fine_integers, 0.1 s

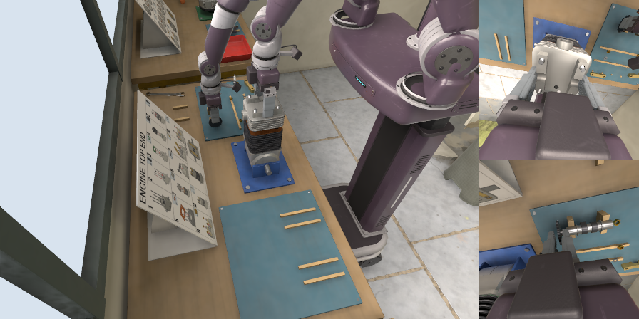R 514 -206 54, -1 0 -100, 0 -100 0, 15. L 390 -1 254, 0 0 -100, 1 -100 0, 82. Base. Camera 587 657 787, -12 -65 -75, -98 21 -2
51437,-20565,5413,31397,-26,-108,1530,38960,-87,25438,-31407,-164,-7,8196,0,0,0

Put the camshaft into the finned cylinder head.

51446,-20615,5314,31397,-22,-65,1530,38977,-63,24550,-31405,-160,17,7165,-6,-2,0
